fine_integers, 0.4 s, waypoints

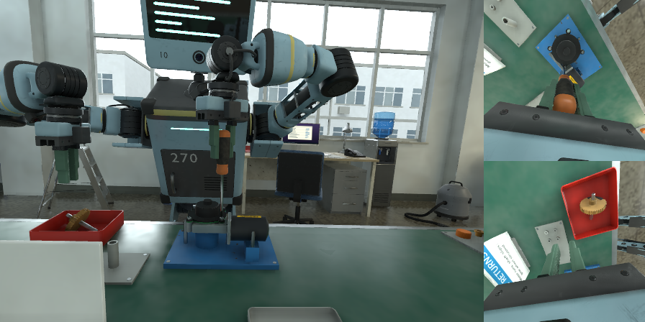R 434 -253 187, 1 0 -100, -100 2 -1, 19. L 439 92 253, 0 0 -100, -60 80 1, 29. Base. Camera 995 108 318, -99 5 -15, 5 100 4
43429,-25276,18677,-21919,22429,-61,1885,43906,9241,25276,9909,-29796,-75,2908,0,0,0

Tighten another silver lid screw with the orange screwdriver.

43450,-25210,18757,-21958,22489,-19,1885,44040,9167,24721,15287,-27416,-70,45,17,-22,0
